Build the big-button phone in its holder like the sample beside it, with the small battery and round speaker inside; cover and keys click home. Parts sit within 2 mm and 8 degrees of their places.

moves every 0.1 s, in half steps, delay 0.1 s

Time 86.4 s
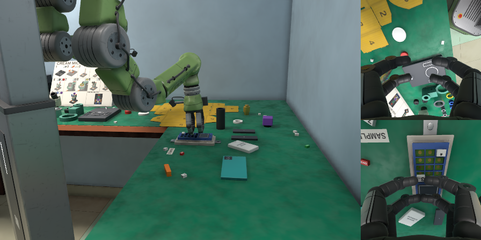C516 R516590520509600499516500599009t518488631i518513631m482506630r482493630e471539455 L431550621500600500451500413034t518525630i518475631m482475630r482525631e409508550

hold
R500498497
R498502496502500501500
R500506494503502503500
R500508494503502503500
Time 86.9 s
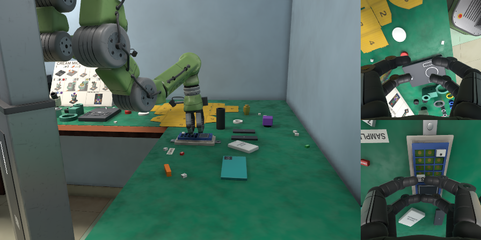C516 R516590520509600499516500599009t518488631i518513631m482506630r482493630e471539455 L431550621500600500451500413034t518525630i518475631m482475630r482525631e409508550

R500508497
R500508497
R500510497
R500508497
hold
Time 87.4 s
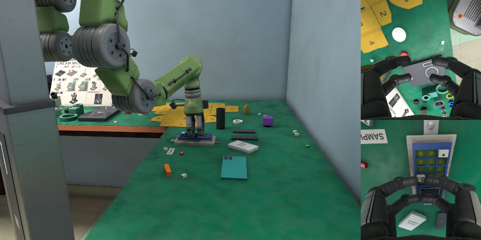C516 R516592519508600500517499598009t518488631i518513631m482506630r482493630e471540454 L431550621500600500451500413034t518525630i518475631m482475630r482525631e409508550

hold
hold
Rt500501499i500496498m500498499r500502499
Rt500500499i500499500m500499500r500501500
Rt500499500i500501500m500501500r500499500
Rt500498500i500502500m500502500r500498500
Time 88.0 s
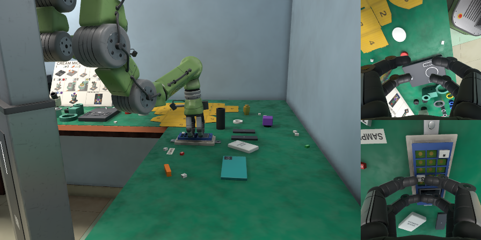C516 R516593519508600500517499599009t518488631i518513631m482506630r482493630e471540454 L431550621500600500451500413034t518525630i518475631m482475630r482525631e409508550

Rt500497501i500503500m500503500r500498500
Rt500497500i500503500m500507500r500494500
Rt500499500i500501500m500507500
Ri500499500
Rr500498500
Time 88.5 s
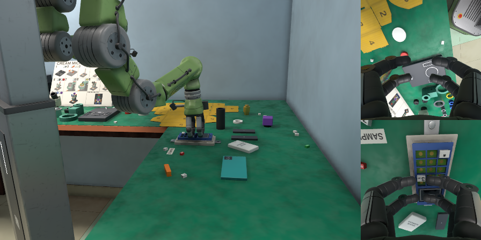C516 R516593519508600500517499599015t518485631i518516631m482512630r482488630e471540454 L431550621500600500451500413034t518525630i518475631m482475630r482525631e409508550

hold
R500494500
R500488500
R511478491
R532472478
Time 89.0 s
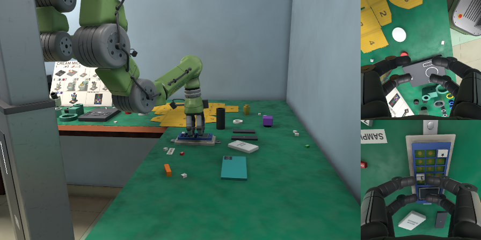C516 R517591519508600500517498599014t518485631i518515631m482515630r482486630e471539454 L431550621500600500451500413034t518525630i518475631m482475630r482525631e409508550

R558468463
R580468450500498500500
R595468442
R599470440498498499500
R599470440
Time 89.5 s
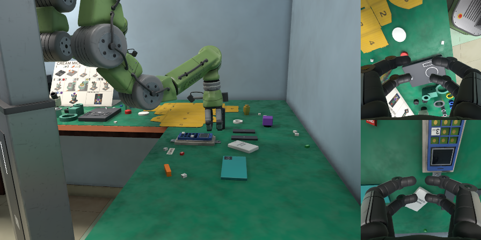C516 R536583508507600501516498599014t518485631i518515631m482515630r482486630e476537455 L431550621500600500451500413034t518525630i518475631m482475630r482525631e409508550

R599472440497500497500e548474509 Le502502501
R592472445497500497500
R580478450
R565482458
R547486469
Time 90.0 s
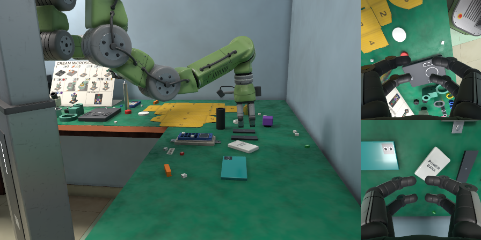C516 R559577494508600499515499599014t518485631i518515631m482515630r482486630e488531456 L431550621500600500451500413034t518525630i518475631m482475630r482525631e409508550

R530490481498498499500
hold
hold
hold
hold
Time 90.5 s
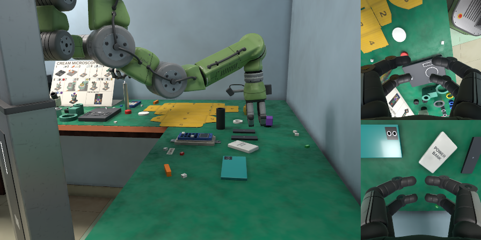C516 R565575491508600499515500599014t518485631i518515631m482515630r482486630e493529457 L431550621500600500451500413034t518525630i518475631m482475630r482525631e409508550

hold
B498505497
B495514491
B492526483
B490536477
